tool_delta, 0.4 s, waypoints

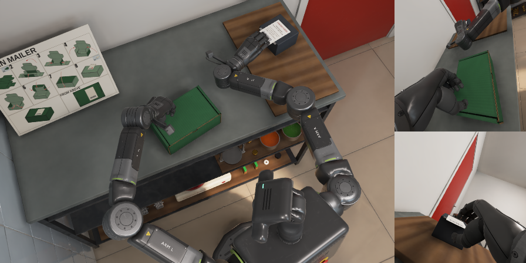R 187 1236 946, 51 55 66, 47 -82 32, 40, tips 15 20 124, 21 74 125, 4 74 125, -12 75 121, -28 77 109. L -154 1201 596, 4 100 3, -46 4 -89, 29, tips 15 -25 124, 21 -69 125, 4 -69 126, -12 -70 121, -28 -72 109. Base. Camera 2191, -4 91 41, 100 4 0

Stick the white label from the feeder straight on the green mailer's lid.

R494514522500500500489t500505500i500495500m500495500r500495500l500495500 L500500500500500500501t500500500i500500500m500500500r500499500l500500500 B500500500
